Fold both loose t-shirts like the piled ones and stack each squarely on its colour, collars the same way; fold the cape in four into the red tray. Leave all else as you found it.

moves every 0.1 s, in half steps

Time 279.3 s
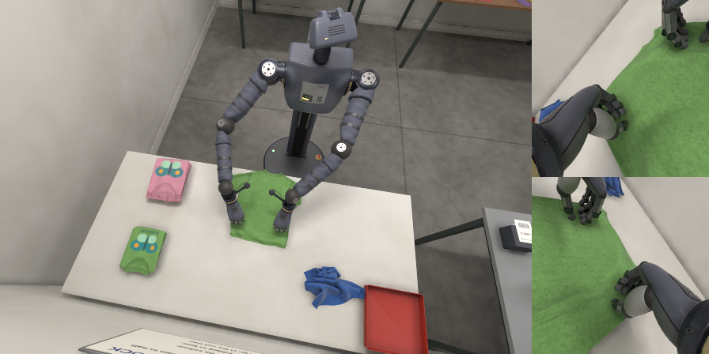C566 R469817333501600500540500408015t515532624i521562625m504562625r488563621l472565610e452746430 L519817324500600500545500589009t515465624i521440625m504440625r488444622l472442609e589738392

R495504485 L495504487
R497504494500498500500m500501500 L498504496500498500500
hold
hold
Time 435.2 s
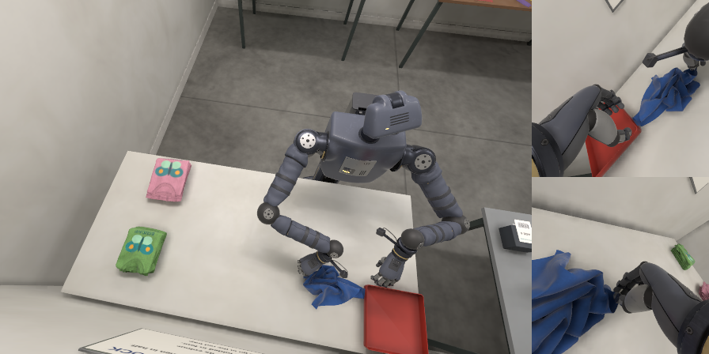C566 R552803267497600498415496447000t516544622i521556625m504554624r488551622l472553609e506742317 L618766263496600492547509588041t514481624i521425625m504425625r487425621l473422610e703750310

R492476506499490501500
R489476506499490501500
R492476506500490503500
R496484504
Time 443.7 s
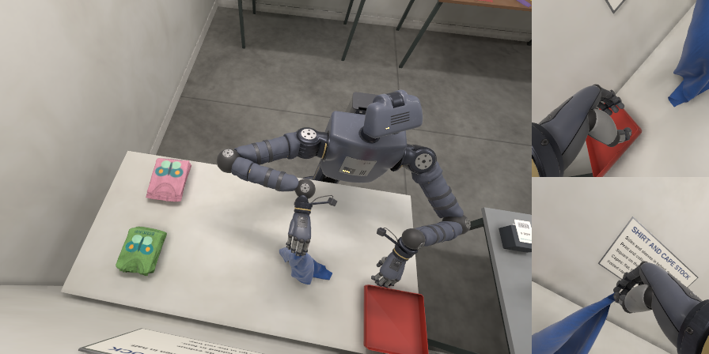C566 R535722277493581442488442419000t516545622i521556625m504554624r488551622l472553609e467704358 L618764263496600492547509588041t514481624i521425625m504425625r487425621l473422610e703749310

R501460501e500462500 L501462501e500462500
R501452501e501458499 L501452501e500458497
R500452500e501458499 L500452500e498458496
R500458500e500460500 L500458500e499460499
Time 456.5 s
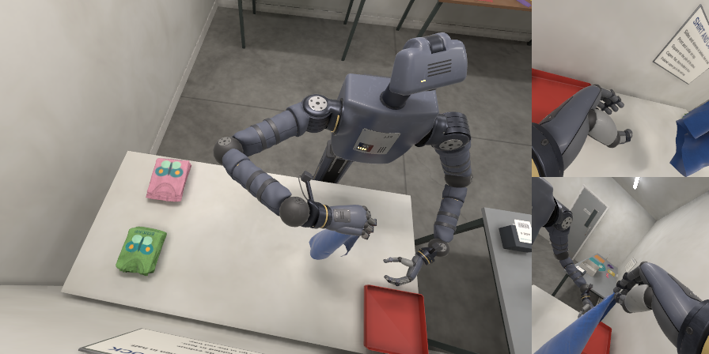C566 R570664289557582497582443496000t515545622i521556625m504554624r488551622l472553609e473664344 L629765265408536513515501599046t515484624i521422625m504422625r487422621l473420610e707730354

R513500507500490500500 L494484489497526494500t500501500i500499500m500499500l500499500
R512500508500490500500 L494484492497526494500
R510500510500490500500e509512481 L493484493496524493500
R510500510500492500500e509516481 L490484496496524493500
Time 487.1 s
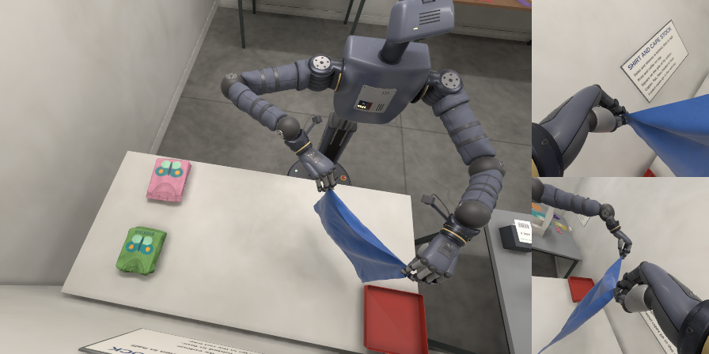C566 R553679324533587463558450435000t515546622i521554625m504555624r488551622l472553609e472667416 L603679258466586461557551564000t515458625i523448626m504450625r488453622l472451609e690681339

hold
hold
R522496515500494500500 L504496504501504499500
R543492530501488501500 L510492510501506499500
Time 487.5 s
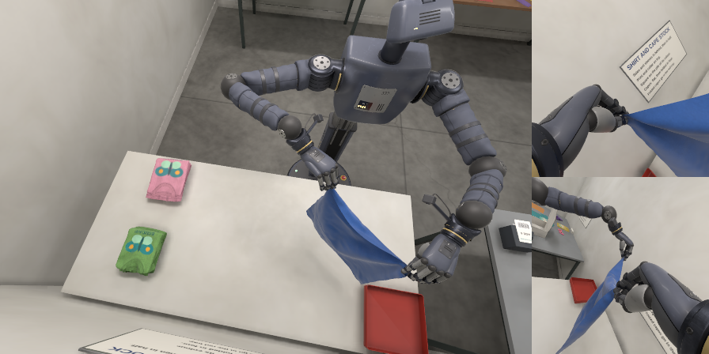C566 R556678326534587464560450437000t515546622i521554625m504555624r488551622l472553609e472667415 L603678259466586463558550564000t515458625i523448626m504450625r488453622l472451609e690681339

R555488535501486501500e502490480 L514490511501508499500
R556490534501488501500e507488481 L516490509501508499500
R556492534501488501500 L516490509501508499500
R553492531501486501500 L513492510501508499500
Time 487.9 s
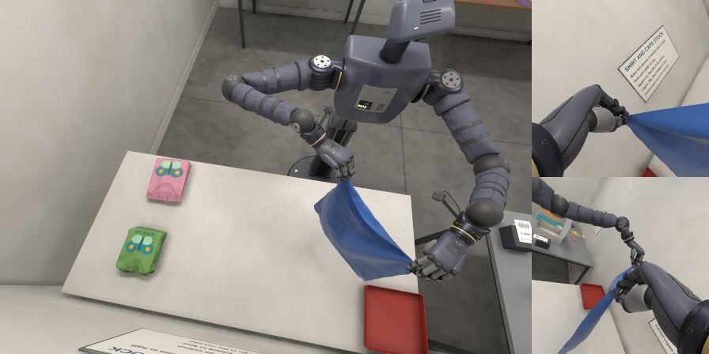C566 R568676334536588468566452442000t515546622i521554625m504555624r488551622l472553609e473665411 L607676261465587465562549561000t515458625i523448626m504450625r488453622l472451609e693680340

R552490530501486501500 L512490511501508499500
R553490528501486501500 L513490510501508499500
R556490528503488503500 L513490510501508499500
R557490527503488503500 L516490509503508500500
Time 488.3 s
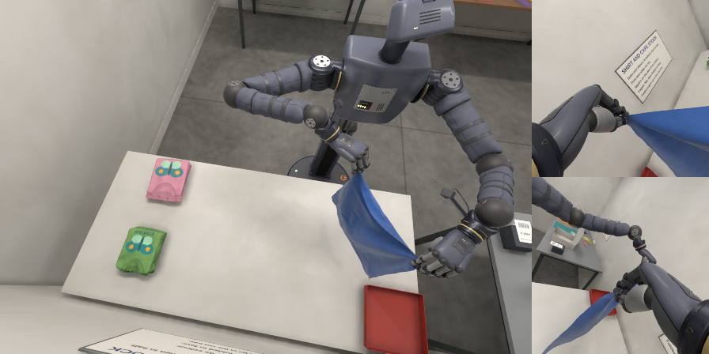C566 R580674340537589473572454448000t515546622i521554625m504555624r488551622l472553609e476664403 L609674263464588468566548557000t515458625i523448626m504450625r488453622l472451609e695679340

R557490527501486501500 L516490509503508500500
R556490525501486501500e520484458 L514490508501508499500
R556490522501488501500 L513490510501508499500
R556490520501488501500 L514490511501508499500
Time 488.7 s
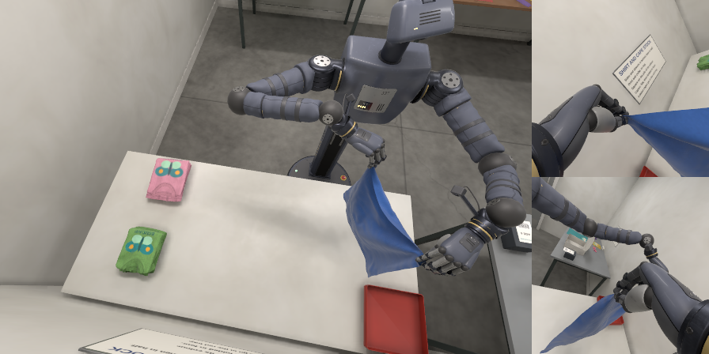C566 R592672345539590478578455455000t515546622i521554625m504555624r488551622l472553609e481661393 L612672265463588472570547554000t515458625i523448626m504450625r488453622l472451609e697678341

R557490518501488501500 L516490509501508499500
R559490519500490503500 L516490509501510499500
R560490518500490503500 L516490509501510499500
R561490517502488504500 L514490511501508499500
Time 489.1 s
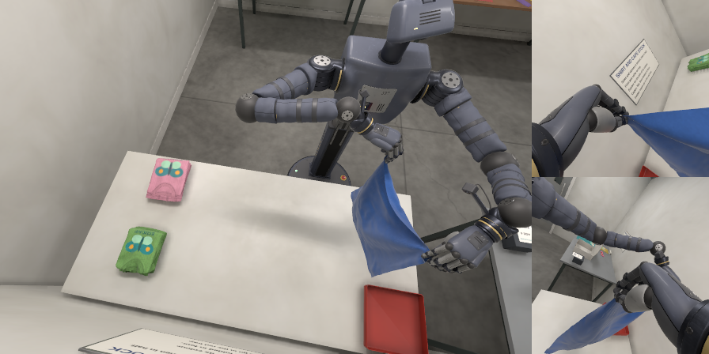C566 R605670349538590481582457462000t515546622i521554625m504555624r488551622l472553609e488657382 L616670267462589475574546549000t515458625i523448626m504450625r488453622l472451609e698677341

R561490514503488503500 L513490510501508499500
R563490512501490501500e551472455 L516490509500508497500
R563488512501490501500 L516488509500508497500
R564488511500488503500 L514488511501510499500
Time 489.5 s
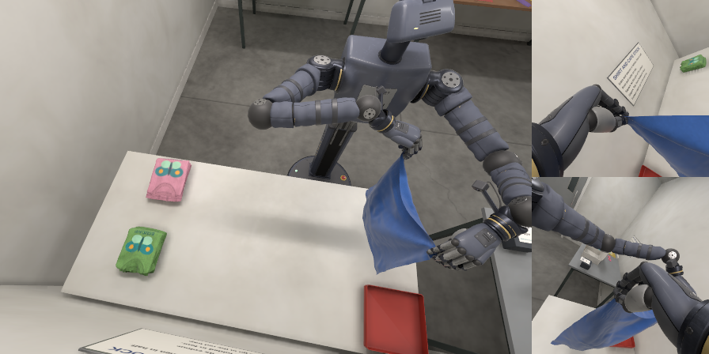C566 R619668352538592486586460468000t515546622i521554625m504555624r488551622l472553609e500652372 L619668269462590477578544545000t515458625i523448626m504450625r488453622l472451609e699676342

R565490509500488503500 L516488509501510499500
R567490508500490503500 L516490509501508499500
R567490508501490501500 L516490509501508499500
R562490507501490501500 L516490509501508499500
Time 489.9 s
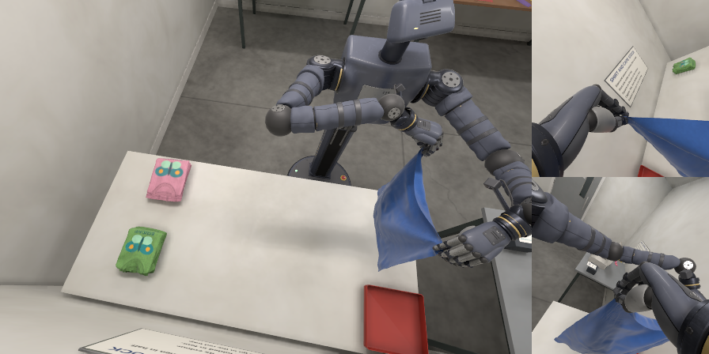C566 R633666354537592490589462475000t515546622i521554625m504555624r488551622l472553609e513648363 L622666272462590481581543540000t515458625i523448626m504450625r488453622l472451609e700675342

R538494503501492501500
L502498504
hold
hold
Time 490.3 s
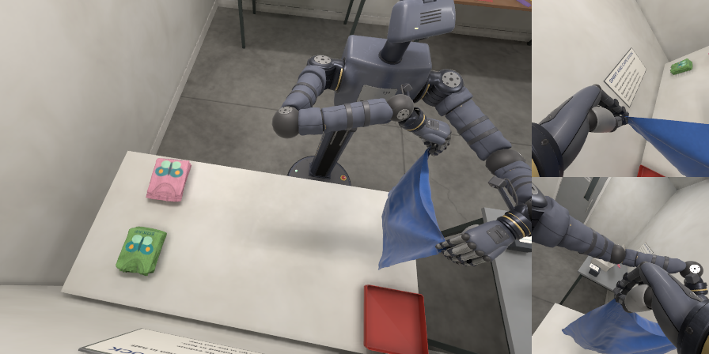C566 R636666354536593491590463477000t515546622i521554625m504555624r488551622l472553609e518647361 L623665272462590481582543539000t515458625i523448626m504450625r488453622l472451609e701675342

hold
L500500500
hold
hold
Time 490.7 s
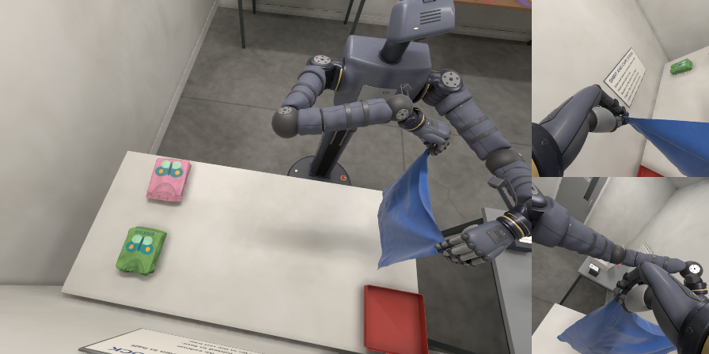C566 R636666354536593491590463477000t515546622i521554625m504555624r488551622l472553609e518648361 L623665272462590481582543539000t515458625i523448626m504450625r488453622l472451609e701675342

hold
R499498501
hold
hold
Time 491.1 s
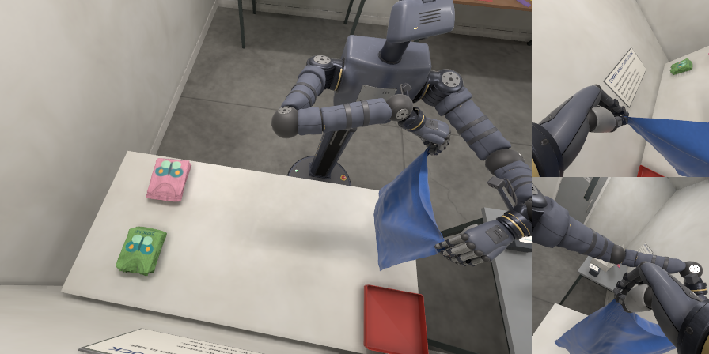C566 R636665354536593491590462477000t515546622i521554625m504555624r488551622l472553609e518647361 L623665272462590481582543539000t515458625i523448626m504450625r488453622l472451609e701675342

hold
hold
hold
hold
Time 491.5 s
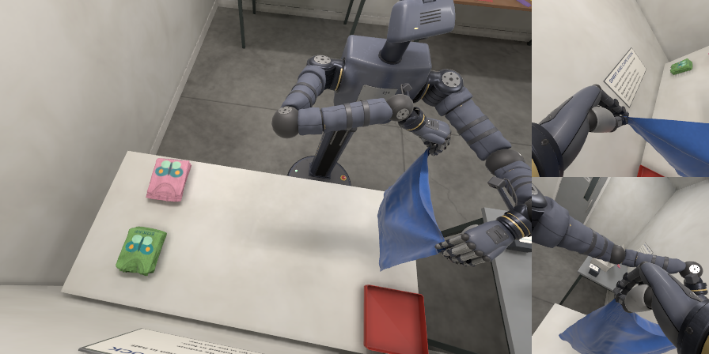C566 R636665354536593491590463477000t515546622i521554625m504555624r488551622l472553609e518647361 L623665272462590481582543539000t515458625i523448626m504450625r488453622l472451609e701675342

hold
hold
hold
hold
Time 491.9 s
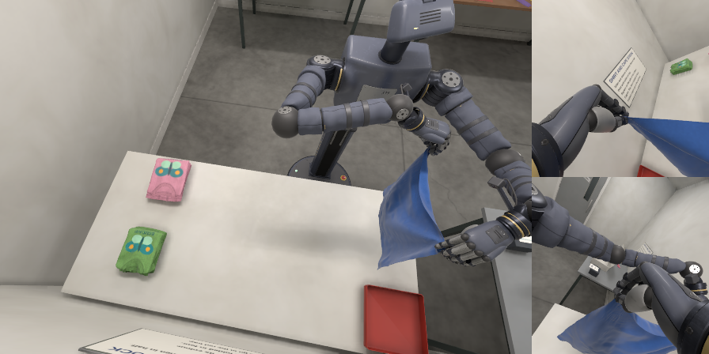C566 R636665354536593491590462477000t515546622i521554625m504555624r488551622l472553609e518647361 L623665272462590481582543539000t515458625i523448626m504450625r488453622l472451609e701675342

hold
hold
hold
hold
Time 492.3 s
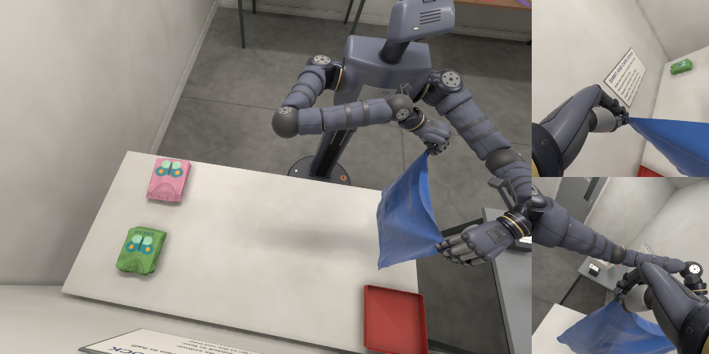C566 R636665354536593491590462477000t515546622i521554625m504555624r488551622l472553609e518647361 L623665272462590481582543539000t515458625i523448626m504450625r488453622l472451609e701675342

hold
hold
hold
hold
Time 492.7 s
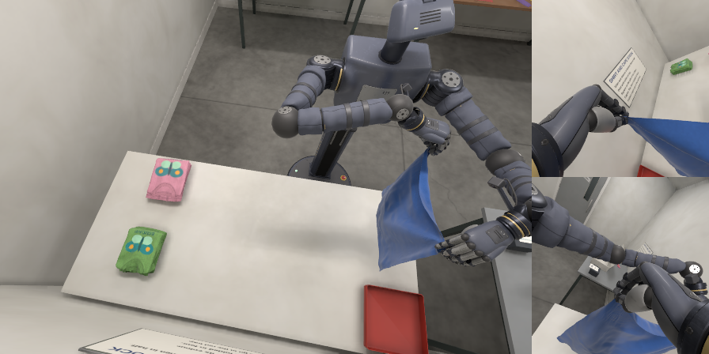C566 R636665354536593491590463477000t515546622i521554625m504555624r488551622l472553609e518647361 L623665272462590481582543539000t515458625i523448626m504450625r488453622l472451609e701675342

hold
hold
hold
hold
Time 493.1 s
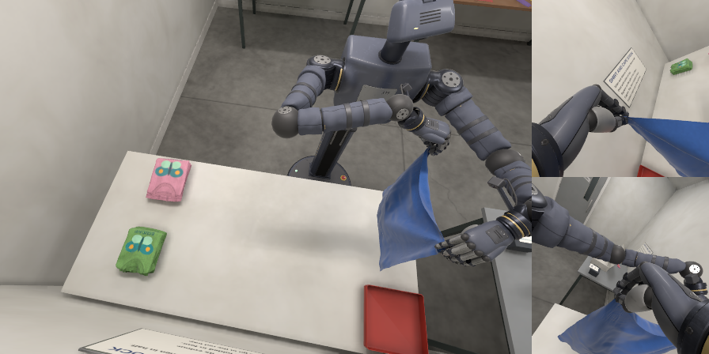C566 R636665354536593491590462477000t515546622i521554625m504555624r488551622l472553609e518647361 L623665272462590481582543539000t515458625i523448626m504450625r488453622l472451609e701675342

hold
hold
hold
hold
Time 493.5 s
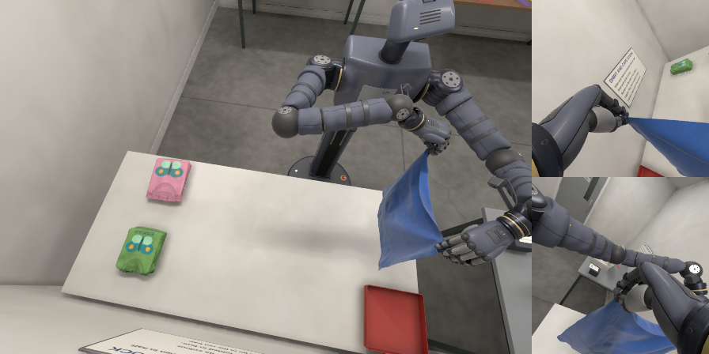C566 R636665354536593491590462477000t515546622i521554625m504555624r488551622l472553609e518647361 L623665272462590481582543539000t515458625i523448626m504450625r488453622l472451609e701675342

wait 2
R500502500 L500502500
R500510500e499502501 L500510500e504504501
R499522501e500516503 L500522500e504516501
R499534501e500532503 L500532500e500532500
